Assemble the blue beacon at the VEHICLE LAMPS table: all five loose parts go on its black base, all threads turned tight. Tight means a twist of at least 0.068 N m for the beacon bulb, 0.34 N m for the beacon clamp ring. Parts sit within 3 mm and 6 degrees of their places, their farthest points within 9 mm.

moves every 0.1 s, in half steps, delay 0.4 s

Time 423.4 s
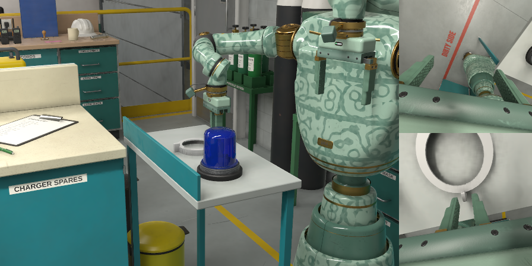C518 R514628655500600500463500593024e508565728 L576565522500600500440500580110e646526529

R502510499
hold
hold
R500500500500500500476
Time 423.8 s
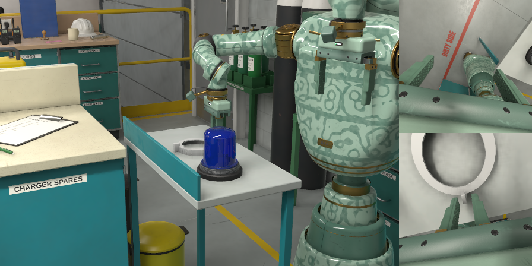C518 R514632655500600500464500593024e508567727 L576565522500600500440500580110e646526529

hold
hold
hold
hold
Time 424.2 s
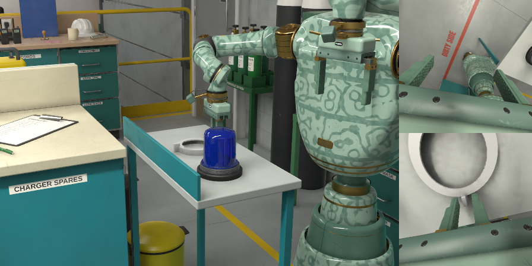C518 R515633655500600500464500593022e508567727 L576565522500600500440500580110e646526529

hold
R498478505500492500500
R495454510500480500500
R491432518500460500500
R485418524500440500500
R479412518500430500500
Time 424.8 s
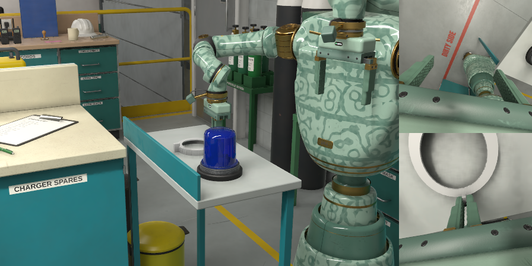C518 R515632655500600500464500593007e508567728 L576566522500600500440500580110e646526529

R477414506500428500500
R479420488501428502500
R479430471501428502500
R481446452502428499500
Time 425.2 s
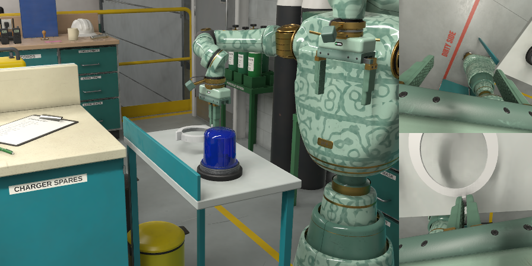C518 R512617659500600500434501575007e509559733 L576565522500600500440500580110e646526529

R483460434500428500500
R485478420500428500500
R485490414498426501500
R487498407498426501500
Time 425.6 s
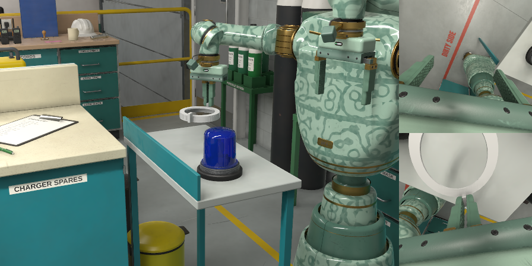C518 R507599654500600500403500524007e507551726 L576565522500600500440500580110e646526529

R487498403498428501500
R491500395498430501500
R493502394496432501500
R498508414498446501500
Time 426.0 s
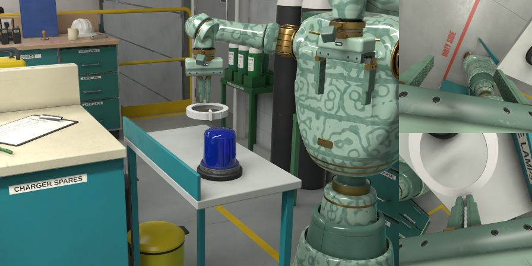C518 R504596638501600501403501477007e502547708 L576566522500600500440500580110e646526529

R498510439498462501500
R500508470498480501500
hold
hold
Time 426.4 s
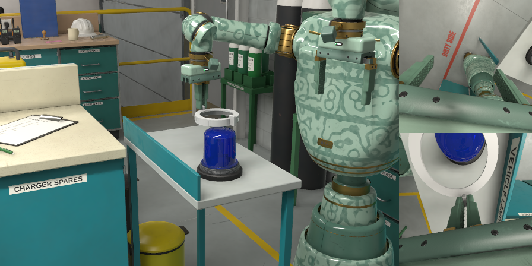C518 R502597616501600501426501432007e503544687 L576566522500600500440500580110e646526529

hold
R497518499
R496540495
R497562497
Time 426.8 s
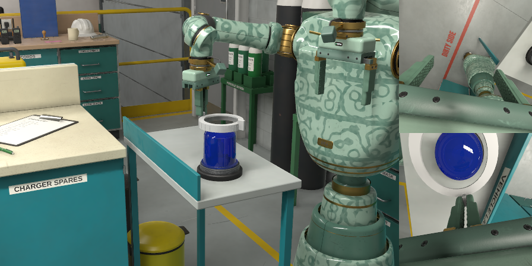C518 R502598610500600500436500423007e503544683 L576565522500600500440500580110e646526529

R497574499
R501578502
R503572501
R501556502
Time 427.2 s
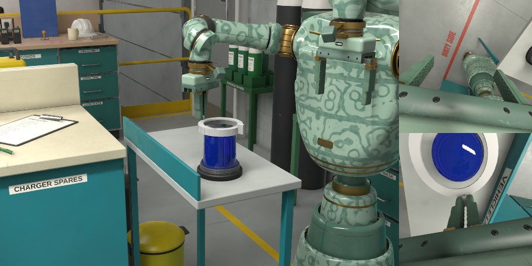C518 R502604609500600500436501423007e503549682 L576566522500600500440500580110e646526529

R500538500
R500528500
R503520501498504501500
R510512509500520500500
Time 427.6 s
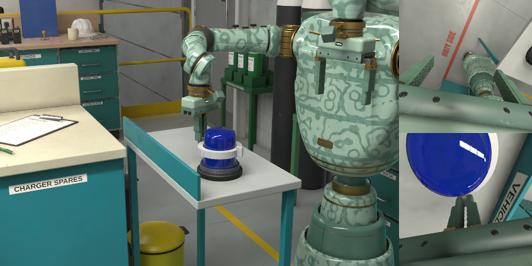C518 R501620609500600500436500423007e502557682 L576566522500600500440500580110e646526529

R519502517500538500500
R529502522497556499500
R538502523499570498500
R553504520499590498500
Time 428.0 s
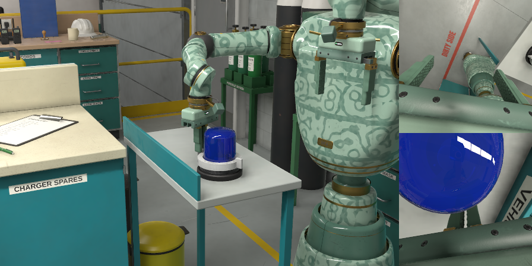C518 R502626610500600500433500425007e502560682 L576565522500600500440500580110e646526529

R566504513499606498500
R572504500499614498500
R571504486499616498500
R566504471499616498500
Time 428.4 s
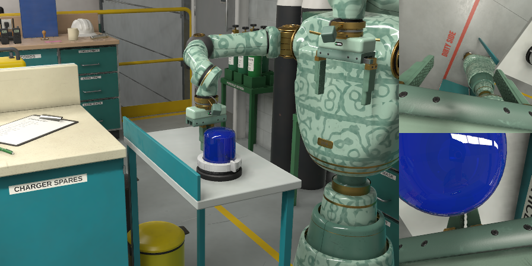C518 R510626614499600500404499473007e502563686 L576565522500600500440500580110e646526529

R558504459499616498500
R547504448499616498500e525546443
R536504439497616499500
R521504431497616499500e529526437
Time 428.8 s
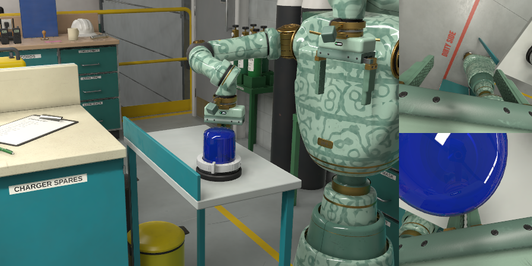C518 R522626613499600500411499546007e503570682 L576565522500600500440500580110e646526529

R507504430497614499500e525504438
R490504429497614499500e523496445
R477504434497616499500e523494450
R461504442497616499500e522494459
